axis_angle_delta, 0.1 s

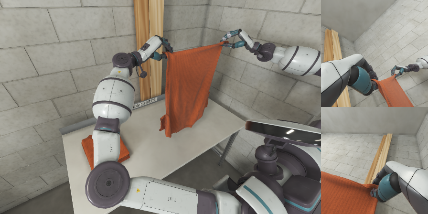R 697 -300 766, 77 52 -37, 39 8 92, 0, tips 21 49 153, 29 67 155, 6 64 153. L 700 125 766, 16 -89 -42, -7 41 -91, 0, tips 24 -50 152, 29 -70 156, 6 -65 153. Base. Camera 86 571 1004, 66 -44 -61, -54 -84 2

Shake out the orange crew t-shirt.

right position: 0.0 0.0 0.0; thumb: 0.3 2.4 -1.0; index: 0.0 -1.7 -0.7; middle: 0.0 -0.6 -0.3
left position: 0.0 0.0 0.0; rotation: -0.64 -0.11 0.76 0.1; thumb: 0.0 -2.0 -0.8; index: 0.0 2.0 -0.8; middle: 0.0 0.4 -0.2
base: 0.0 0.0 0.0
